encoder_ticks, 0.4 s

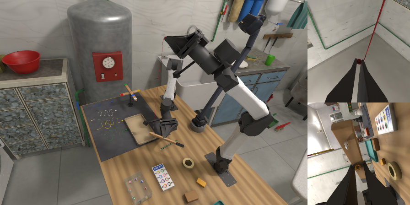R joints 53 9 150 -61 68 -91, 314 75 118, 26 96 -14, -8 -13 -99, 17. L joints 38 -6 62 3 76 3, 343 28 636, 51 -70 50, 77 63 9, 8. Camera 665 566 854, -37 -68 -64, -91 41 8
2652,2156,3753,1359,2825,1013,17,2475,1980,2756,2081,2911,2078,8

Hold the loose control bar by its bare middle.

2651,2155,3754,1359,2824,1013,7,2475,1980,2756,2081,2911,2078,5
